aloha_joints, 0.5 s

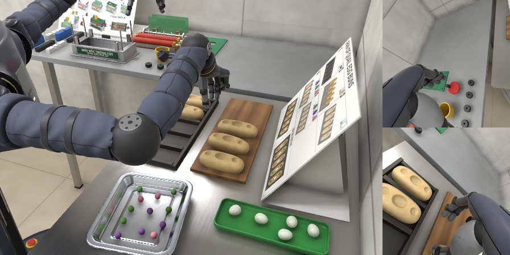R joints 90 37 -79 92 82 -65 2, 607 -97 89, 9 -7 -99, 62 78 0, 50, tips 15 14 124, 24 80 125, 7 79 125, -10 40 66, -22 39 59. L joints 105 60 -65 109 82 -99 46, 501 279 255, 0 0 -100, -100 0 0, 96, tips 15 12 123, 21 -106 124, 4 -106 125, -13 -107 122, -28 -104 102. Torso joints 631. Camera 291 -941 605, 24 79 -56, 96 -30 -1
[1.836, 1.048, -1.136, 1.904, 1.426, -1.727, 0.805, 1.00, 0.015, 0.012, 0.123, 0.021, -0.106, 0.124, 0.004, -0.106, 0.125, -0.013, -0.107, 0.122, -0.028, -0.104, 0.102, 1.567, 0.652, -1.371, 1.605, 1.438, -1.129, 0.035, 0.52, 0.015, 0.014, 0.124, 0.024, 0.080, 0.125, 0.007, 0.079, 0.125, -0.010, 0.040, 0.066, -0.022, 0.039, 0.059, 0.631]

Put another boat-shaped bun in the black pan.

[1.836, 1.049, -1.136, 1.904, 1.427, -1.727, 0.804, 1.00, 0.015, 0.012, 0.123, 0.021, -0.106, 0.124, 0.004, -0.106, 0.125, -0.013, -0.107, 0.122, -0.028, -0.104, 0.102, 1.510, 0.654, -1.288, 1.265, 1.643, -1.173, -0.329, 0.52, 0.015, 0.014, 0.124, 0.023, 0.079, 0.125, 0.007, 0.079, 0.125, -0.010, 0.041, 0.066, -0.022, 0.039, 0.059, 0.631]
